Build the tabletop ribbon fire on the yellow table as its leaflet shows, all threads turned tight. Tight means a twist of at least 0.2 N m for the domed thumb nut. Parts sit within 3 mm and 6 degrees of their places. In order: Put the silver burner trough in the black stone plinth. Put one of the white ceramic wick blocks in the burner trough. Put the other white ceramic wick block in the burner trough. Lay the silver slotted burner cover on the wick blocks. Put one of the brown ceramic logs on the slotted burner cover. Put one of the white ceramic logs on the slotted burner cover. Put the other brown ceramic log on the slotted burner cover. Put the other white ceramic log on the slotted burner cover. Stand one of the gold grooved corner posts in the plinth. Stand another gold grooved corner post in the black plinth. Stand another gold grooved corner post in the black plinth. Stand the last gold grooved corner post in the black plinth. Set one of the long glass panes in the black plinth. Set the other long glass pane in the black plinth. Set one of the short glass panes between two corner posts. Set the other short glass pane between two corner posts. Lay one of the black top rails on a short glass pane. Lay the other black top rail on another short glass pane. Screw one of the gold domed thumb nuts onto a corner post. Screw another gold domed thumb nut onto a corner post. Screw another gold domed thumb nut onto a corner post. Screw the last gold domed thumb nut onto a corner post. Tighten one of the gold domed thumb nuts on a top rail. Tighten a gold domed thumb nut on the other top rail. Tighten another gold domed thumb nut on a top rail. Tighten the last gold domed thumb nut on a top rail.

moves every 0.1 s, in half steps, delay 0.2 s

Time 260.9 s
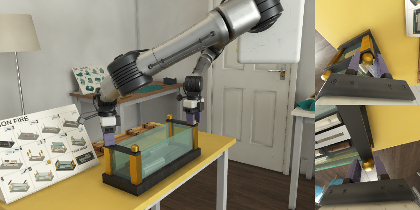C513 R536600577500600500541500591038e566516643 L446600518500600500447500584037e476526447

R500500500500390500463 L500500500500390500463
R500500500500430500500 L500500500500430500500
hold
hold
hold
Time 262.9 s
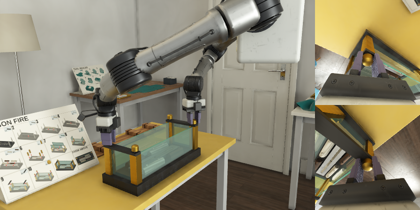C513 R536600577500600500600500499026e575522642 L446600518500600500556500583026e474522449

R499502498500620500500e519520494 L500500500500618500500
R499502498500618500500 L500500500500618500500
R499502498500618500500 L500500500500620500500
R499502498500620500500 L502500499500620500500e495486504
R499502498500620500500 L502500499500620500500
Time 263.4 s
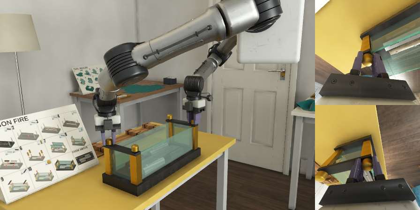C513 R536600578500600500543500410026e581528641 L446600518500600500599500487026e472518450

R499502498500620500500 L502500499500620500500
R499502498500620500500e519522490 L502500499500620500500
R499502498500618500500 L502500499500618500500e494488507
R499502498500618500500 L502500499500618500500
R499502498500620500500 L502500499500620500500
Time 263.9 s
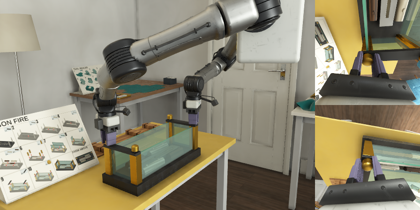C513 R536600578500600500438500421026e587534638 L446600518500600500532500405026e471515451

R499502498500620500500 L502500499500620500500e496490506
R499502498500618500500 L502500499500620500500
R499502498500610500511e522522484 L502500499500612500511
R499502498500570500500 L502500499500570500500
R499502498500526500500
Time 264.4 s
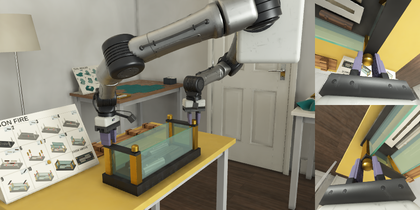C513 R536600578500600500400500509026e594540633 L446600518500600500438500422026e471513452

L500500500
R500500500
L498500501500500500500
hold
L500500500
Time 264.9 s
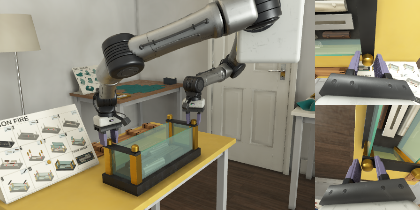C513 R536600577500600500404500529037e595541633 L446600518500600500423500436037e471513452

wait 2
L500500500500454500500
R500500500500492500500 L500500500500408500500e501504497
R500500500500452500500 L500500500500392500500
R500500500500406500500 L500500500500390500500
R498498501500386500500 L500500500500390500500e502508499
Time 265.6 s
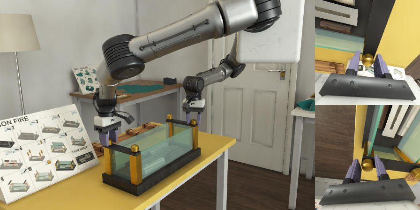C513 R536600577500600500401500515037e594540633 L446600518500600500466500406037e471514452

R500500500500382500500 L499500498500390500500
R500500500500380500500 L499500498500390500500e501504497
R500500500499380498500 L502502499500390500500
R500500500499382498500e472474516 L501500502500390500500
R501500502500382500500 L500500500500390500500
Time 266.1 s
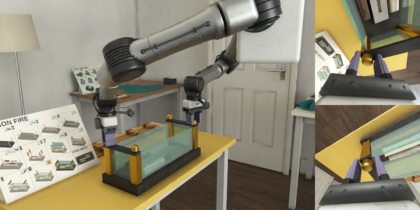C513 R536600577500600501433500426037e587534638 L446600518500600500555500417037e472516451

R500500500500382500500 L498500501500390500500e505510496
R500500500500382500500 L500500500500390500500
R498500501500382500500 L500500500500390500500e504508498
R500500500500380500500 L500500500500390500500
R500500500500380500500 L500500500500390500500
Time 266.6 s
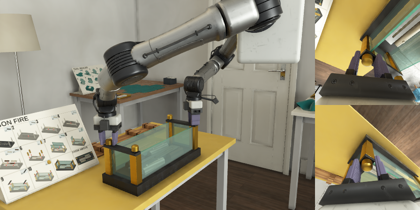C513 R536600577500600501537501407037e581528641 L446600518500600500600500504037e473519450

R500500500499382498500 L500500500500390500500e505510496
R500498500499382498500 L500500500500390500500
R499498498500380500500e470476506 L498498501500390500500
R502500499500380500500 L502500499502390499500
R500500500500382500500 L502502499500390500500e505512496
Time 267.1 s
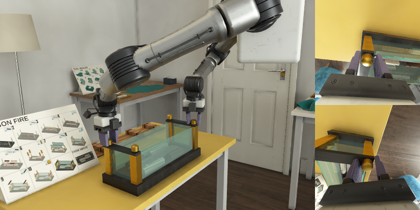C513 R536600577500600500600500492037e574522642 L446600518500600500548500588037e474522449

R500500500500382500500 L500500500500390500500
R498500501500380500500 L498500501500390500500
R500500500500380500500e468472501 L500500500500390500500e507514497
R500500500500382500500 L500500500500390500500
R498500501500382500500 L500500500500390500500
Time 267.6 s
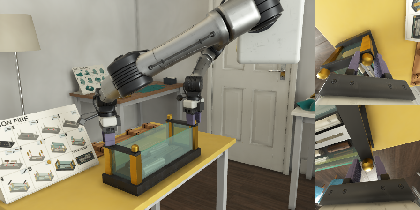C513 R536600577500600500551500586037e566516643 L446600518500600500450500586037e476526448

R500500500499390498463 L502502499500398500463e507514497
R502500499499430498500 L500500500500436500500
hold
L500500500
L502502499500500500500
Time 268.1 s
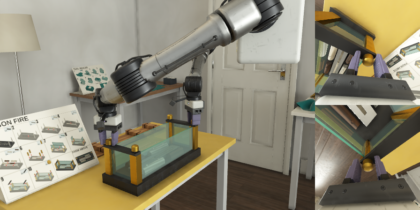C513 R536600577500600500468500595035e560511642 L446600518500600500403500524026e477529447

hold
R502500499500508500500 L502502499500508500500
R501500497500550500500 L500502500500550500500
R501500497500594500500 L500502500500594500500
R501500497500614500500 L502502499501616502500e490480502
